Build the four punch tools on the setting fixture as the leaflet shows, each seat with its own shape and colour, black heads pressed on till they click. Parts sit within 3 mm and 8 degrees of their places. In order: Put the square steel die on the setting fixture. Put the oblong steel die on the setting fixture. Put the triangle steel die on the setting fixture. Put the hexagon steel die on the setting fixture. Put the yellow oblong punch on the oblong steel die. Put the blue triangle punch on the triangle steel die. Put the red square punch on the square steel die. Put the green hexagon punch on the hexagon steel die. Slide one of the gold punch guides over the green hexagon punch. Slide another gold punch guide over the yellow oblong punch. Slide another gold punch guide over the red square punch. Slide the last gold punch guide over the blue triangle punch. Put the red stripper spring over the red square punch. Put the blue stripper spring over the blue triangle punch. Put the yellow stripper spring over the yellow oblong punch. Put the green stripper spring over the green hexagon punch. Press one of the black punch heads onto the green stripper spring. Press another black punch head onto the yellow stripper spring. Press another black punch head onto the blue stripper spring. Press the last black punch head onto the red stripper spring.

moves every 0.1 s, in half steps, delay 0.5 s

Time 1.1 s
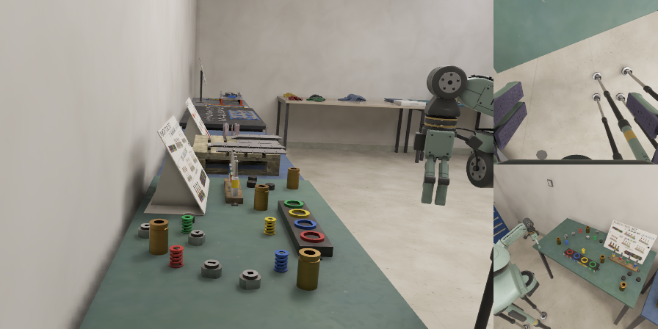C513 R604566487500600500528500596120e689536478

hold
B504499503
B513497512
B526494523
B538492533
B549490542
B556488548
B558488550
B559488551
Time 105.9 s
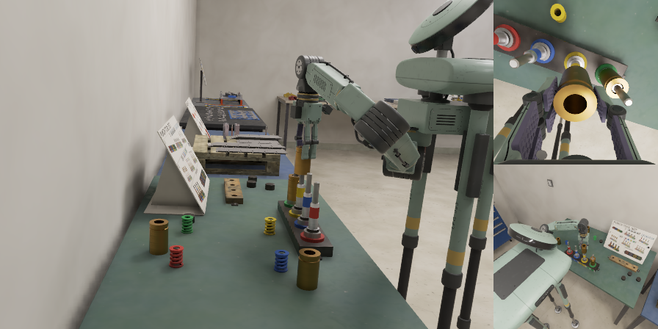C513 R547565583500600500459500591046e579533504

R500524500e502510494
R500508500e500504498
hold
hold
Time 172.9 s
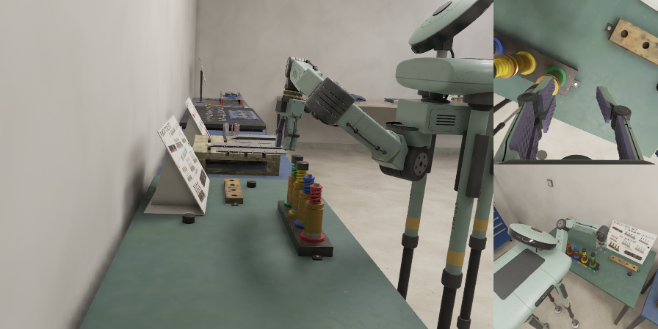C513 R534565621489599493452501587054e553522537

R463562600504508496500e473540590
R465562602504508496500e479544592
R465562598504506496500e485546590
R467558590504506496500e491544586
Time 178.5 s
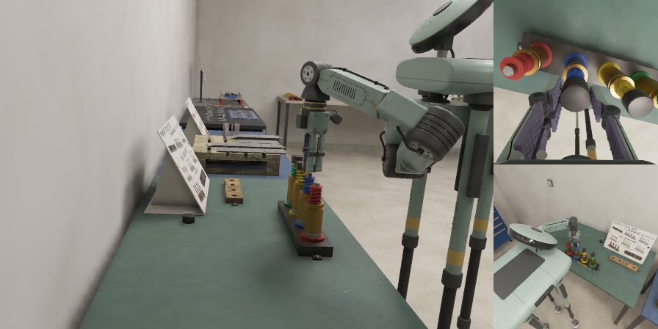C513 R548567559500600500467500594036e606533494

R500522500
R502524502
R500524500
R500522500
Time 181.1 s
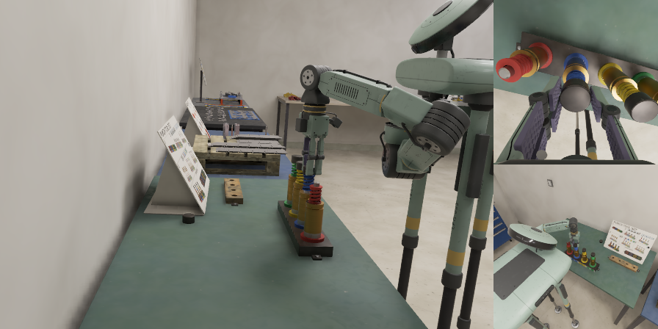C513 R548569559500600500467500594036e609530495

hold
hold
R500496500
R496476500
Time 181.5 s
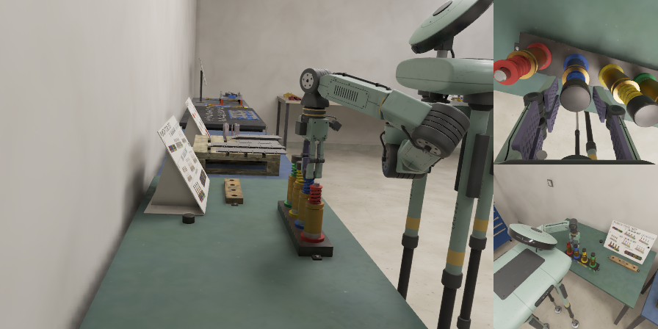C513 R548572559500600500467500594048e609531495

R488458502500504500500
R466462508500510502500
R444478511500518504500e452488515
R418502515498526506500e434498517
R398520519498532508500e418512519
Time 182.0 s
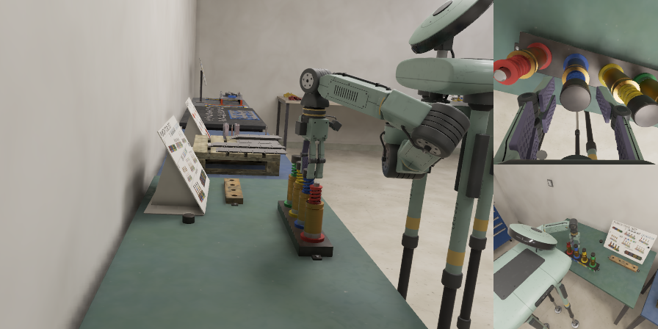C513 R548571559500600500467500594053e608531495

R388534521500536508500e414524521
R388542521500536510500e418532521
R388546521500536510500e422536523
R390546521500536510500e428536527
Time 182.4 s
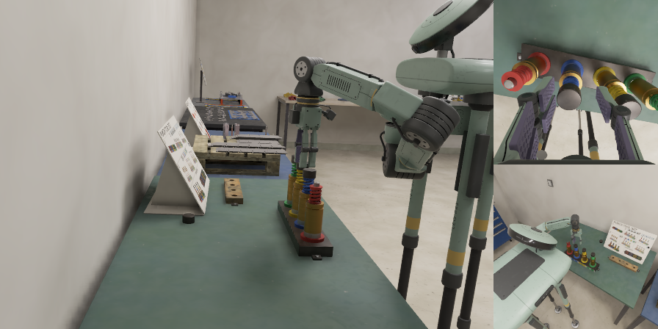C513 R541564560499600500475500597053e602528497

R388546521502536512500e432538529
R388546521502536512500e434538533
R386546521502536510500e436538537
R388546521502536510500e437540541
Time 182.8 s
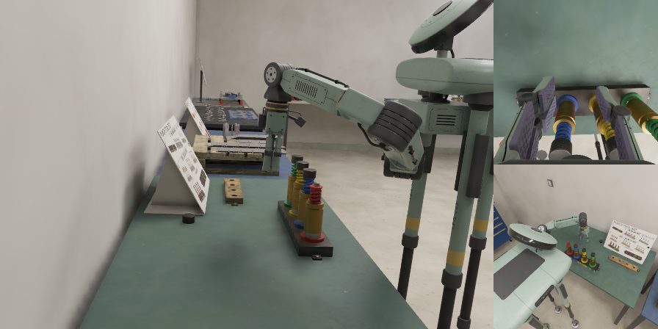C513 R518570565494600500500500600053e583532502

R390546521504536510500e439540545
R398546519504532510500e447536545
R422550515502524508500
R448554509502516506500
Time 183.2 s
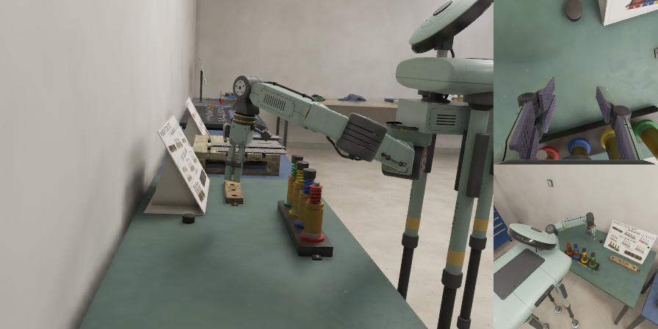C513 R493580569488599504527499596053e567540509

R472554506502508506500
R490546502500504504500
R498528500
hold
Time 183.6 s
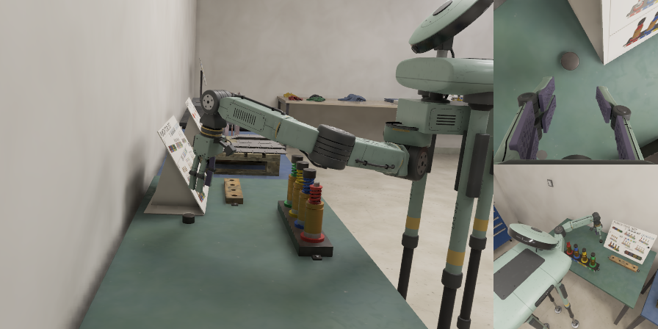C513 R470590574485598510552499586053e553548520

hold
hold
Re504486498
Re504468500
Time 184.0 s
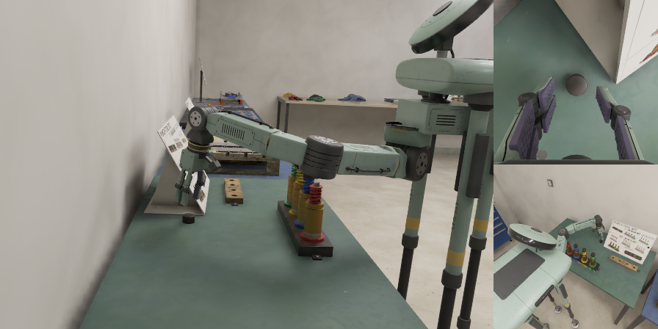C513 R462601575484598512559500581053e550556523

Re504462502
Re504472502
hold
hold
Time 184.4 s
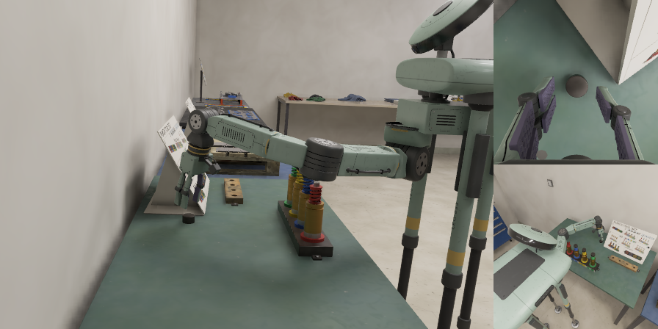C513 R462602575483598512559500581053e550556522

hold
R500518500
R500538502
R500546502
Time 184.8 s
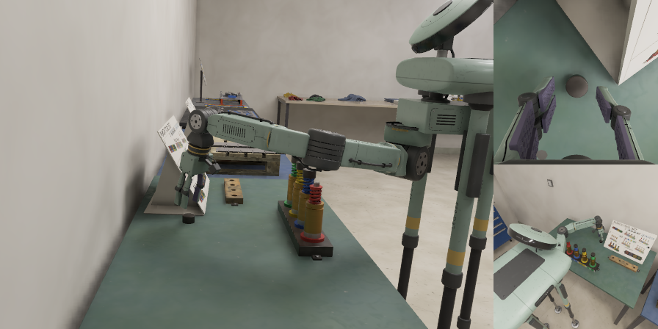C513 R462602575483598512559500581053e551550523

R500544502
R500532500e500510498
R500524500500500500460
R500512500500500500460
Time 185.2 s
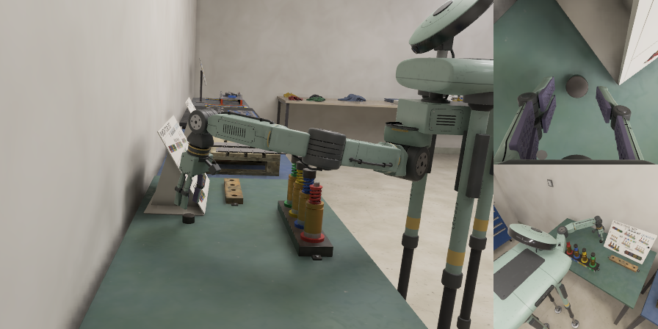C513 R462604575483598512559500581053e551550522

R500506500500500500460
R500500500500500500460
R500500500500500500460
R500500500500500500490
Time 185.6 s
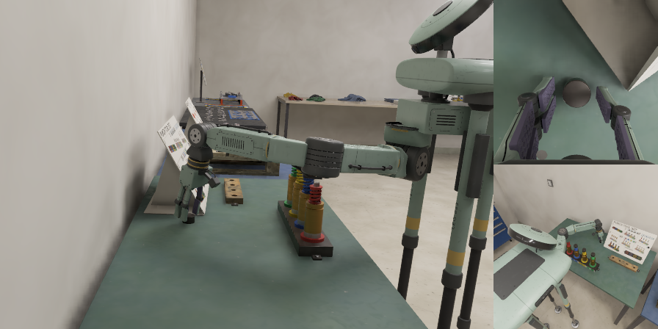C513 R462613576483598512559500581053e550555522

R500500500500500500490
R500500500500500500490
hold
hold
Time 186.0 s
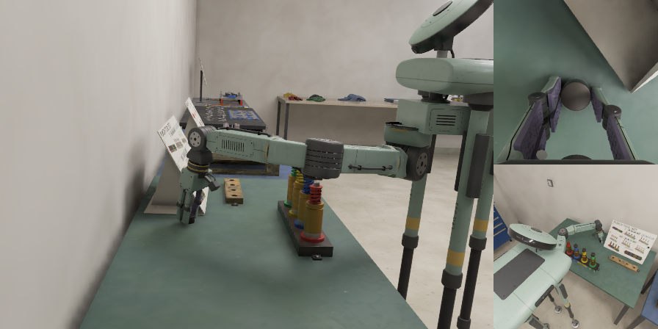C513 R462615576483598512559500581037e550555522

R504474498
R514450492
R540442480e530468470
R564442471e551462453
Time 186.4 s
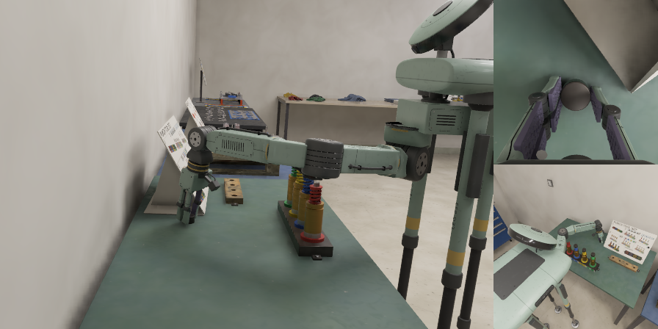C513 R462615576483598512559500581037e550555522

R584444461e569464441
R597446457e579470439
R599446457e583472443
R603444453e589472447
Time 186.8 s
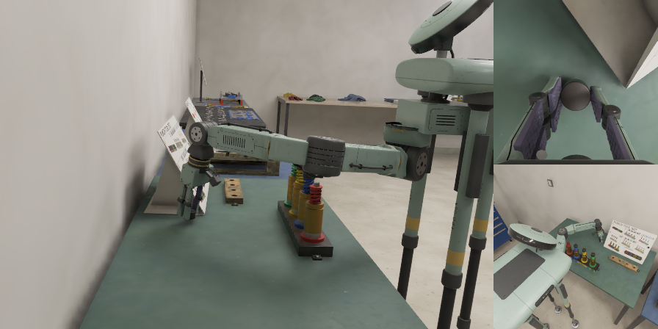C513 R464609575483598512559500581037e552553521

R603444453e593476453
R601446455e595480459
R601446455e596482465
R603444453e600486469
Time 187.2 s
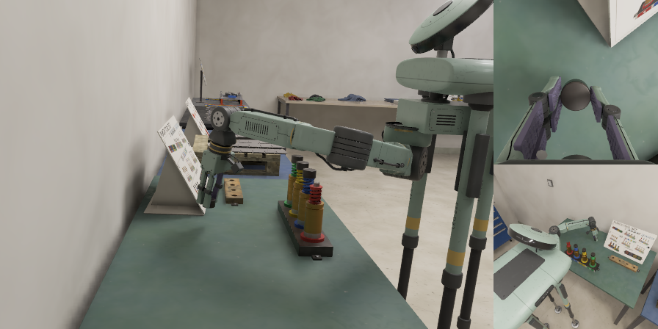C513 R481597567482598512559501581037e566545509

R601444455e596490477
R599446455e600494481
R601446455e598498487
R601446455e598504491
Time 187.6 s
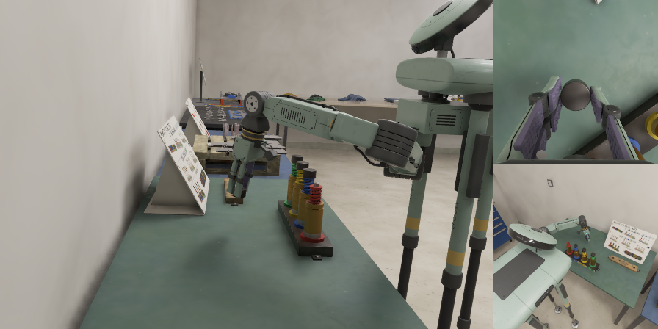C513 R503585557482598512559501581037e586540498

R593458459e588510497
R582474461e580516499
R562494471e560522499
R538508482e540520498
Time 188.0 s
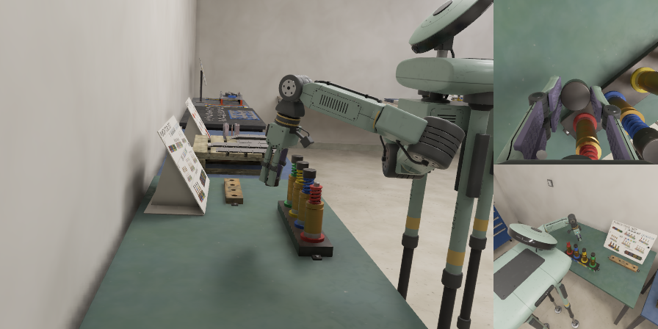C513 R525573547482598512559501581037e609538492

R516510492
hold
hold
R500498500
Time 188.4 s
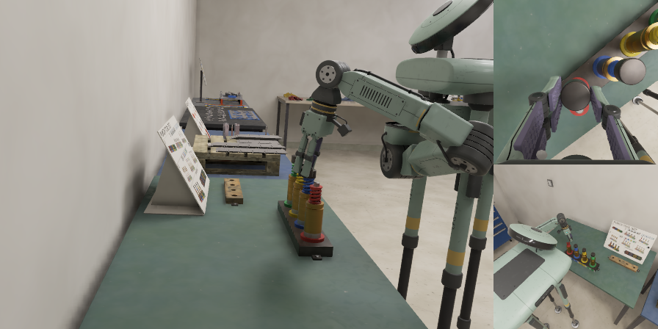C513 R545564538482598512559501581037e629540491

hold
R500502500
R500508498
R500516498
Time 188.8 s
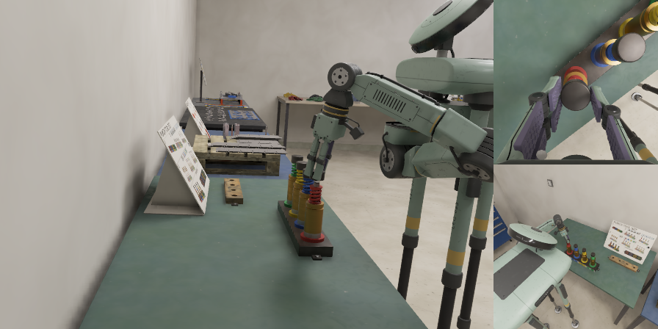C513 R551566535483598512559500581037e634543491

R500522500
R500524502
R500526500
R500522500
hold
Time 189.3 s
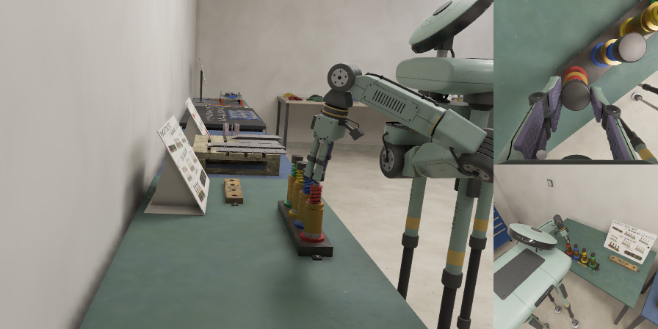C513 R551567535483598512559500581037e635543491

hold
R500506500
R500498500
R500490500
